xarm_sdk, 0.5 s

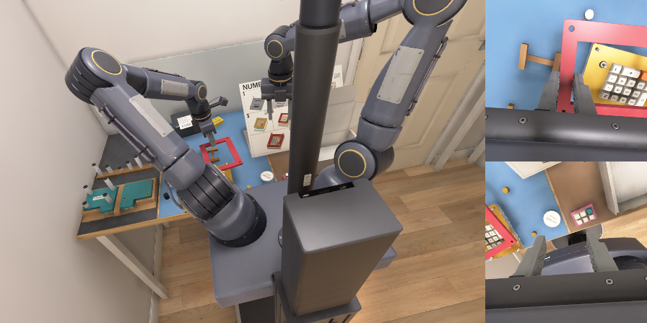R 311 -59 1117, 0 0 -100, -27 -96 0, 50. L 418 175 977, 2 -10 -100, -99 -16 -1, 16. Base. Camera -325 138 1590, 70 -6 -71, -19 -98 -10
right.set_servo_cartesian([310.6, -59.4, 1116.9, 179.9, -0.3, -15.5])
right.set_gripper_position(386)
left.set_servo_cartesian([418.0, 175.4, 976.9, -179.6, -5.7, -80.9])
left.set_gripper_position(127)
base.move(0.0, 0.0, 0.0)

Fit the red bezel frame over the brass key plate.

right.set_servo_cartesian([310.6, -59.4, 1116.9, 180.0, -0.3, -15.5])
left.set_servo_cartesian([399.1, 159.3, 975.5, -180.0, -6.0, -90.2])
left.set_gripper_position(62)
base.move(0.0, -0.2, 0.0)
